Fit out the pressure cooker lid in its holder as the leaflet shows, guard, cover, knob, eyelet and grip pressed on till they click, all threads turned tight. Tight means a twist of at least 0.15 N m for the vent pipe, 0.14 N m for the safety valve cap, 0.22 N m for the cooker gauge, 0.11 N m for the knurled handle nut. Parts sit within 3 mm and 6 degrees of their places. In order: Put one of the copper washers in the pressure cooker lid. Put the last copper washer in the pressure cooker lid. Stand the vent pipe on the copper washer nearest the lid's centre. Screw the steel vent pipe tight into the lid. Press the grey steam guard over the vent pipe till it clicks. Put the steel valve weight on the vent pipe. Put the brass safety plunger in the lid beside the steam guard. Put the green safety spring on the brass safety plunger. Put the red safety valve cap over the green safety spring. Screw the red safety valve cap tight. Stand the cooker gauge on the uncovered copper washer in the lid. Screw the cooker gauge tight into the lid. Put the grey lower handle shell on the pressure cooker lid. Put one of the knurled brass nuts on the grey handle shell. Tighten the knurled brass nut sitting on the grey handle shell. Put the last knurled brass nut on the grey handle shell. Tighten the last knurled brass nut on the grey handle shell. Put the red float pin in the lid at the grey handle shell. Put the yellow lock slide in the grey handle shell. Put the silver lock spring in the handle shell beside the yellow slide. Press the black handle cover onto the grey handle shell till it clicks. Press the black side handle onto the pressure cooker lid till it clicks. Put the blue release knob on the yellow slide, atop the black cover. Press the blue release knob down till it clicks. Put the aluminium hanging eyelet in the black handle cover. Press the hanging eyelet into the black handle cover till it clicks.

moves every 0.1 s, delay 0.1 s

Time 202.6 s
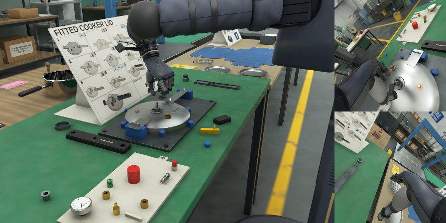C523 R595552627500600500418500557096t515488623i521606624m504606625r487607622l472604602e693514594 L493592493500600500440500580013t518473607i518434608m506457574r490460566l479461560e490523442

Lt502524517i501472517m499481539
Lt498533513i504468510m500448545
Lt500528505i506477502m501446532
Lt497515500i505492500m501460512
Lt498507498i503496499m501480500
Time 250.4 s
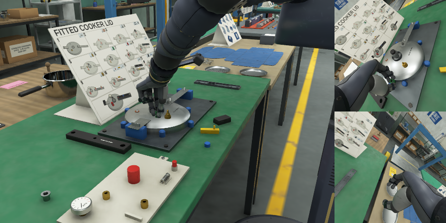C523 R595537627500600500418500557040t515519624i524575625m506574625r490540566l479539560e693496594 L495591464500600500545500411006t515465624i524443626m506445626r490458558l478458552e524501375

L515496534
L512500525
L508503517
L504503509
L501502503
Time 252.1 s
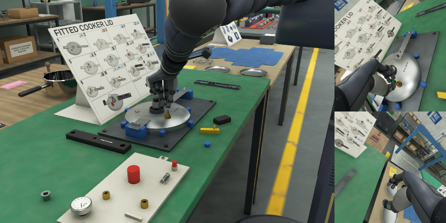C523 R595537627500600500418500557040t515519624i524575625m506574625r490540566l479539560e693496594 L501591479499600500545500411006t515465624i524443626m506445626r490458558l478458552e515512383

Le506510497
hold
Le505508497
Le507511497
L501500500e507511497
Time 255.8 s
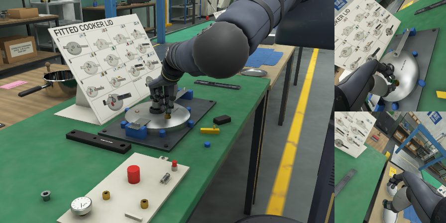C523 R595537627500600500418500557040t515519624i524575625m506574625r490540566l479539560e693496594 L501596479500600500545500411010t515467624i524442626m506443626r490458558l478458552e525528380

Lt500501500l501503503
Lr500501506l500501503
hold
Lr499500503l500500502
Lr500500502
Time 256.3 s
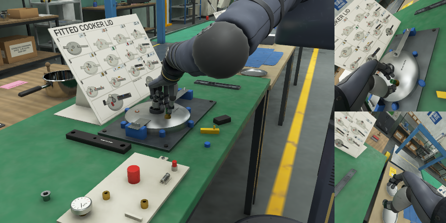C523 R595537627500600500418500557040t515519624i524575625m506574625r490540566l479539560e693496594 L501596479500600500545500411019t515470625i524437626m507436626r490459563l478460555e525528380

Lr500500502l500500502
Ll500500502
Lr500501501
L500498499r500501501
L500490498l501500501
L498482494t500504500i500496500m500497500
L494482479t500512500i500488500m500489500
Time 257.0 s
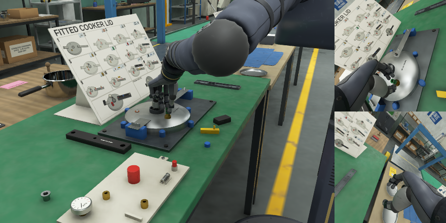C523 R595537627500600500418500557040t515519624i524575625m506574625r490540566l479539560e693496594 L501594479500600500545500411019t515470625i524436626m507436626r490460566l478461559e524526380

L489488464
L487496457
L486502455
L486505453
L486504452
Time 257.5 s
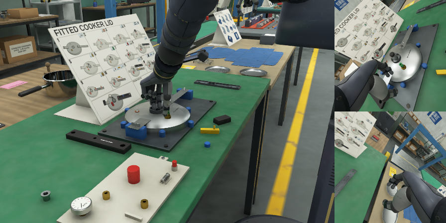C523 R595537627500600500418499557040t515519624i524575625m506574625r490540566l479539560e693496594 L496589460499600500545500411042t514482625i524425626m507425626r490460566l479460559e520491378

L486504452
L487505451
L487506452
L486506453500500499500
L486505454
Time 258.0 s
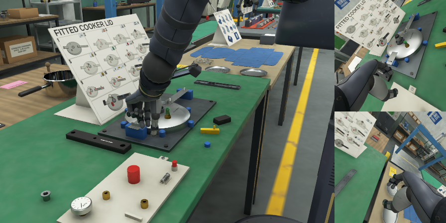C523 R595537627500600500418500557040t515519624i524575625m506574625r490540566l479539560e693496594 L489591433500600500545501411042t514482625i524425626m507425626r490460566l479460559e526478376

L487505456
L488505461
L490505467
L493507477
L496508487
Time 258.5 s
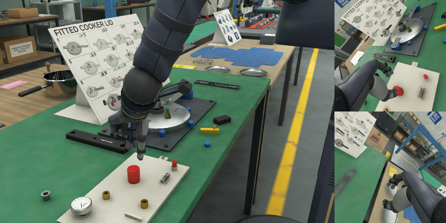C523 R595537627500600500418500557040t515519624i524575625m506574625r490540566l479539560e693496594 L482594410500600501545500411042t514482625i524425626m507425626r490460566l479460559e526477376

L498505494
hold
hold
hold
L500506500
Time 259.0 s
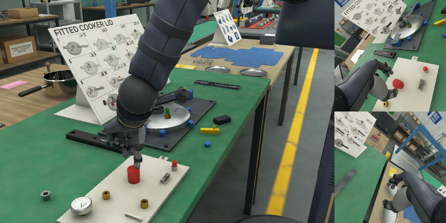C523 R595537627500600500418500557040t515519624i524575625m506574625r490540566l479539560e693496594 L481596406501600500545500411042t514482625i524425626m507425626r490460566l479460559e526479376

L500513500
L500516500
L500514500
L500511500
L500507500
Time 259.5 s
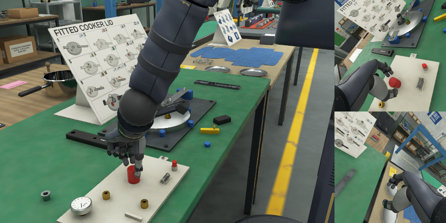C523 R595537627500600500418500557040t515519624i524575625m506574625r490540566l479539560e693496594 L481603406501600500545500411042t514482625i524425626m507425626r490460566l479460559e525485375

L501504501
L500501500
hold
Lt501494500i500505500m500505500
Li500506500m500506500
Lt500494500i500506500m500506500
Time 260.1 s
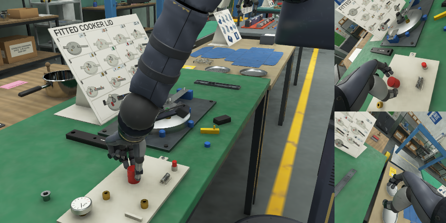C523 R595537627500600500418500557040t515519624i524575625m506574625r490540566l479539560e693496594 L481605406500600500545500411040t515481625i524426626m507426626r490460566l479460559e524487375

Lt500495500i500506500m500506500
Lt500496500i500506500m500506500
Lt500495500i500506500m500506500
Lt500501500i500506500m500501499
Lt500496499i500502499m500503498
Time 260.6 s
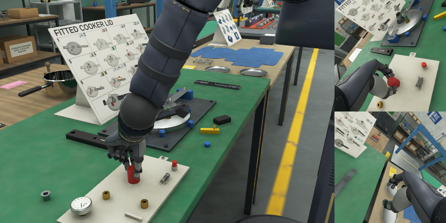C523 R595537627500600500418500557040t515519624i524575625m506574625r490540566l479539560e693496594 L481604406500600500545500411025t515474625i524435626m507434626r490460566l479460559e524487375

Lt501489497i499504498m500506497r500499498l500500499
Lt502482495i499506497m499508497r500500497l500500497
Lt501486496i499505498m499507498
Lt501487497i499506499r500500497
Lr500500497l501499498
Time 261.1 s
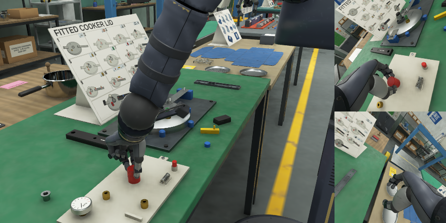C523 R595537627500600500418500557040t515519624i524575625m506574625r490540566l479539560e693496594 L481605406500600500545500411022t515473624i524436625m506435625r490460564l479460557e524487375

Lr500500497l501499498
hold
L500499501i499506498r500500497l500500498
L502491505500499500500
L504483511500497500500
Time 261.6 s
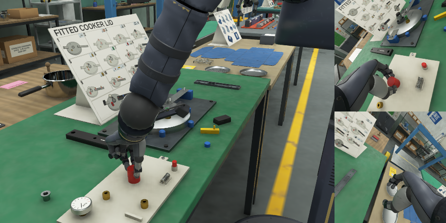C523 R595537627500600500418500557040t515519624i524575625m506574625r490540566l479539560e693496594 L481604407501600500545500411022t515473624i524436625m506435625r490460559l479460554e524487375

L507481525500493501500r500499498l500499498
L511483537500490500500
L511487535500490500500t501486497i499506498
L509492527500492500500t501485496i499507498m500507498r499499499
L507494524500494500500t501483495i499508498m500508497
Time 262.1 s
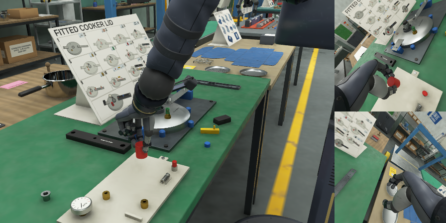C523 R595537627500600500418500557040t515519624i524575625m506574625r490540566l479539560e693496594 L485595422500600500558500419022t515473624i524436625m506435626r491459557l479459551e529480374

L508494524500494500500t501482495m500509497r499498499
L509493527500493500500i498509497
L509492530500492500500
L508491531500492500500
L510490537500490500500
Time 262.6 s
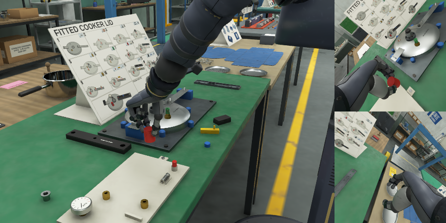C523 R595537627500600500418500557040t515519624i524575625m506574625r490540566l479539560e693496594 L490592437500600500569499427022t515473624i524437625m506435626r490457556l478458551e536489368

L512488544500488500500
L513487547500487501500
L514487547500487501500
L513487547500487500500
L513489545500487500500
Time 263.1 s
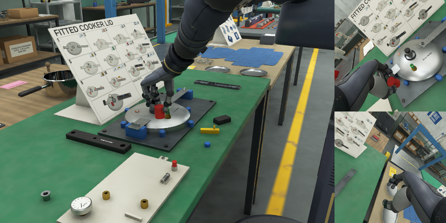C523 R595537627500600500418500557040t515519624i524575625m506574625r490540566l479539560e693496594 L496586459500600500582500443022t515473624i524437625m506435626r490457556l478458551e525500374

L512493540500489500500
L510498533500491500500
L506505521500494500500
L503511510499497500500
L501509503
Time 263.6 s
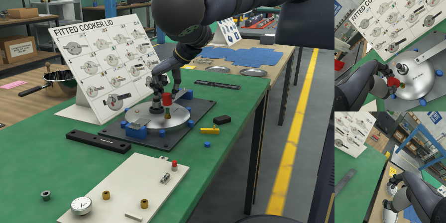C523 R595537627500600500418500557040t515519624i524575625m506574625r490540566l479539560e693496594 L501584479500600500592500460022t515473624i524437625m506435626r490457556l478458551e507512392

L501504500
hold
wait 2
L500501499
L500505499
L500510499
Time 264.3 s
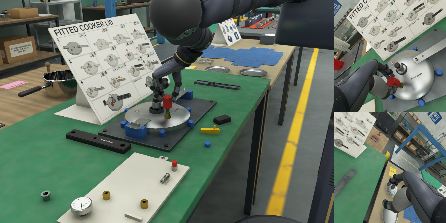C523 R595537627500600500418500557040t515519624i524575625m506574625r490540566l479539560e693496594 L501586480500600499592500460022t515473624i524437625m506435626r490457556l478458551e506514394

L500513500
L500513500
L500510500
L500507500
L501504500
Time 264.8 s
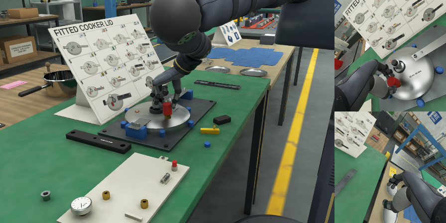C523 R595537627500600500418500557040t515519624i524575625m506574625r490540566l479539560e693496594 L501592479500600499592500460022t515473624i524437625m506435626r490457556l478458551e506516395

hold
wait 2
L499500500
hold
L499502500
L500503500
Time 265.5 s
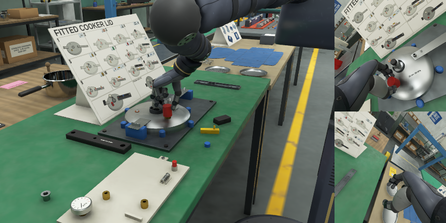C523 R595537627500600500418500557040t515519624i524575625m506574625r490540566l479539560e693496594 L501593479500600499592500460022t515473624i524437625m506435626r490457556l478458551e506517395

hold
hold
hold
L500501500500503500500
L500501500500521500500
L500501500500540499500
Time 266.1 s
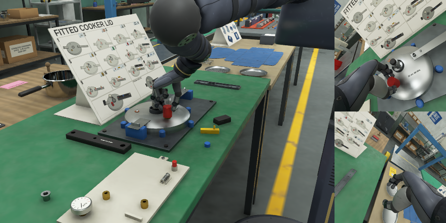C523 R595537627500600500418500557040t515519624i524575625m506574625r490540566l479539560e693496594 L501594479500600499591500459022t515473624i524437625m506436626r490457556l478458551e506517395

L500501499500544499500
L501501499500539500500e507482487
L501501500500535500500
L501501500501530499500
L501500499501526499500
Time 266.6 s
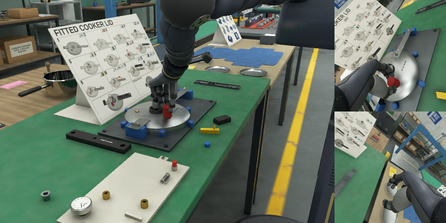C523 R595537627500600500418500557040t515519624i524575625m506574625r490540566l479539560e693496594 L502594479499600498541499409022t515473624i524437625m506436625r490457556l478458551e511508387

L500500500500524500500
L500501500500523500500
L500501500500523500500
L500501500500524500500
L500501500500525499500
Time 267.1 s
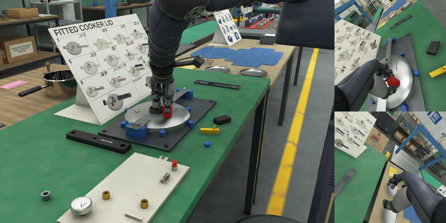C523 R595537627500600500418500557040t515519624i524575625m506574625r490540566l479539560e693496594 L502594479499600499496499400022t515473624i524437625m506436626r490457556l478458551e509504389

L500501500500525499500e496509506
L500501500500531500500
L501501499499542500500
L501501499499549500500
L500501499500551499500
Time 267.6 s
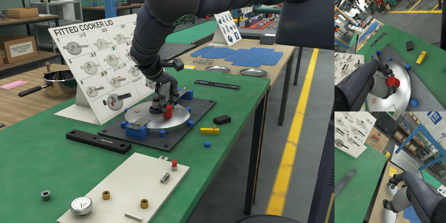C523 R595537627500600500418499557040t515519624i524575625m506574625r490540566l479539560e693496594 L502594479499600500441499420022t515473624i524437625m506436626r490457556l478458551e504508396

L500501499500552499500e481506541
L501501499499552500500
L501501499499552501500
L500501499499552501500e488500541
L500501499499551500500
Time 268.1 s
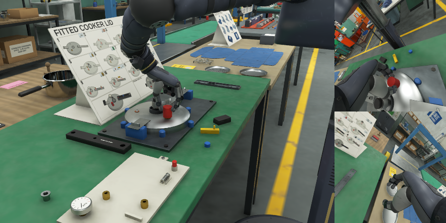C523 R595537627500600500418500557040t515519624i524575625m506574625r490540566l479539560e693496594 L502594479500600501400500505022t515473624i523437625m506436625r490457556l478458551e494512416

L500501499499551500500
L500501499499552501500t499482495i499508498m500507498e495496531
L500501499499552501500e496491529
L500501499499552501500e497490525
L500501500500551501500
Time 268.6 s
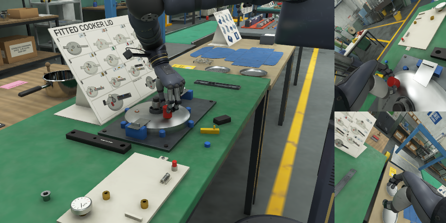C523 R595537627500600500418500557040t515519624i524575625m506574625r490540566l479539560e693496594 L501594479500600500441500580022t515473624i524437625m506436626r490457556l478458551e490509434

L500501500500540500500
L500501499500521500500
L500501499500507501500t500491498i499504499m500504499
L500501499500503501500t500499500i500499500m500501500
Lt500501500i500498500m500498500
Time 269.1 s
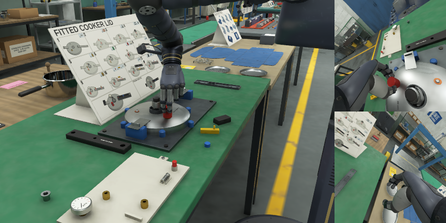C523 R595537627500600500418500557040t515519624i524575625m506574625r490540566l479539560e693496594 L501594479500600500504500600022t515473624i524437625m506436626r490457556l478458551e490507440

Lt500502500i500497500m500497500
Lt500503500i500496500m500496500
Lt500504500i500494500m500493500r500501502l500501502
L500500500m500495499r501503503l500501504
Lt500500499r500502506l500501503
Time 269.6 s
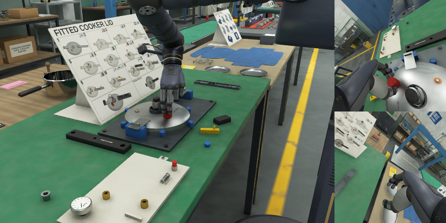C523 R595537627500600500418500557040t515519624i524575625m506574625r490540566l479539560e693496594 L501595479500600499505501600030t515477625i524433625m506432626r490457556l478459551e490507440

Lt500499500r500501504l501501505
Lt500499500
Lr500500502l501501504
Lr500500502l500500502
Lr500500502
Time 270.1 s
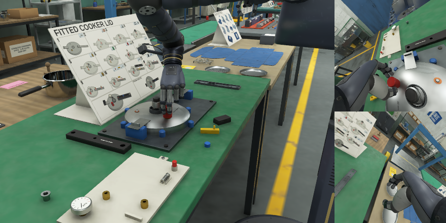C523 R595537627500600500418500557040t515519624i524575625m506574625r490540566l479539560e693496594 L501595479500600500505500600035t515478625i524429625m506428625r490460563l479461558e490507440

Lr500500502l500500501
Lr500500502
L500500500500487500500e500500499
L501500500500466500500
L501501500500452500500
L500501500500449500500e502507480
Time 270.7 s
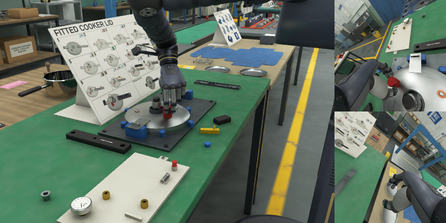C523 R595537627500600500418500557040t515519624i524575625m506574625r490540566l479539560e693496594 L502595479500600499471500596035t515478625i524429625m506428625r490460566l478461560e490508438

L500500499501449500500
L500500500501449500500e503502472
L501500500501449500500
L500500501501449500500
L500500500500450500500e510499461
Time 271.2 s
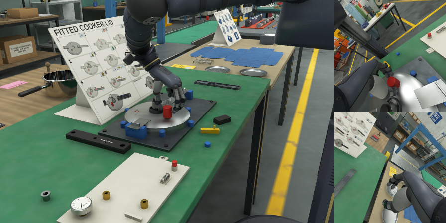C523 R595537627500600500418500557040t515519624i524575625m506574625r490540566l479539560e693496594 L502595479499600500404500529035t515478625i524429625m506428625r490460566l478461560e492511425

L500500500500450500500
L500500500501449500500e515495458
L500500500501449501500
L500500500501449501500
L501500500501449501500
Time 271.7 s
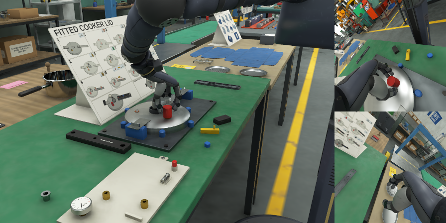C523 R595537627500600500418500557040t515519624i524575625m506574625r490540566l479539560e693496594 L501595479500600498423499436035t515478625i524429625m506428625r490460566l478461560e499509404

L501500500501456501500e516491473
L500500500501466501500
L500500501501472501500
L501500501501474500500
L501500500501475500500
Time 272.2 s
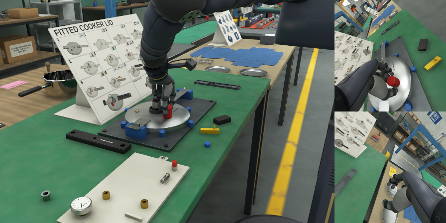C523 R595537627500600500418500557040t515519624i524575625m506574625r490540566l479539560e693496594 L501595479499600499484499401035t515478625i524429625m506428625r490460566l478461560e508506390

L501500499500476500500
L501500500500477500500
L500499501500476500500
L499500500500474500500
L499500500500471501500
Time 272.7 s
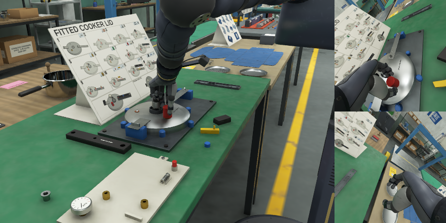C523 R595537627500600500418500557040t515519624i524575625m506574625r490540566l479539560e693496594 L502595479500600499525499403035t515478625i524429625m506428625r490460566l478461560e511507387

L499500500500468501500
L499500500501464501500
L499500500501456500500
L499500501500450500500e484526530
L500501501499449500500
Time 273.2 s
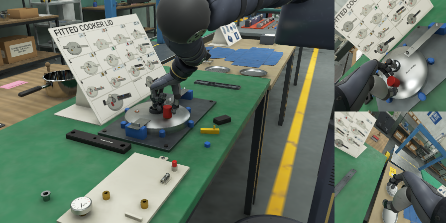C523 R595537627500600500418500557040t515519624i524575625m506574625r490540566l479539560e693496594 L501595479500600500580500440035t515478625i524429625m506428625r490460566l478461560e509515390

L500501500499449500500
L501501500499449500500e489532544
L501501500499457500500t500494500i500505500m500504500
L501500500499476500500
L501501499498491500500t500494500i500505500m500504500
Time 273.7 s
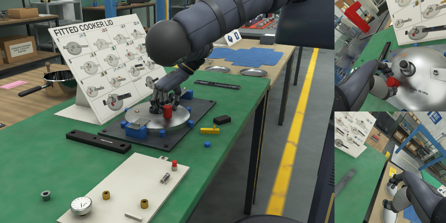C523 R595537627500600500418500557040t515519624i524575625m506574625r490540566l479539560e693496594 L501595479500600501595500532030t515476625i524431625m506430625r490460566l478461560e503531411

L500501499499497500500t500500499i500505500m501504500
Lt500500499i500505500m501504500
L499500500500499500500i500501500m500504500
L500500500t500496500i499502500m499500500
Lt501489498i499504499m500502499r500500499l501500498
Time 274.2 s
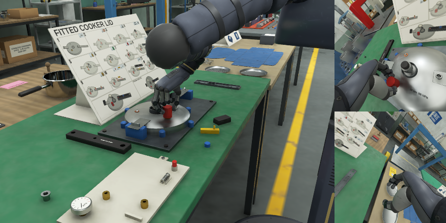C523 R595537627500600500418500557040t515519624i524575625m506574625r490540566l479539560e693496594 L501595479499600500593500537026t515476624i524436626m506435625r490460566l478461560e502533413

Lt501483496i499507498m500505498r500500497
L500500500499508500500l501500497
L500500500499529500500t501484496i499509497m500507497r500500497
L499500500500545500500r500500497l501500497e504471464
L500500499501550499500t501483495i499509497m500508497r500500497
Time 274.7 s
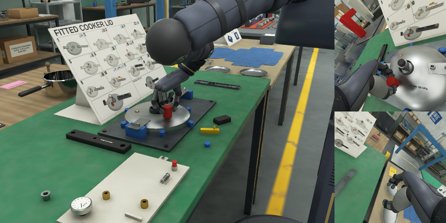C523 R595537627500600500418500557040t515519624i524575625m506574625r490540566l479539560e693496594 L501596479500600499600501509023t515473624i524437625m506435625r490460562l479461557e503530409

L500500500501551499500t501482495r500500497l500500498
L500500500500552500500r500499497l500500498
L500500500500549500500l500500498
L500500500501543499500
L501500499501538499500r500499498l500499498e505481489
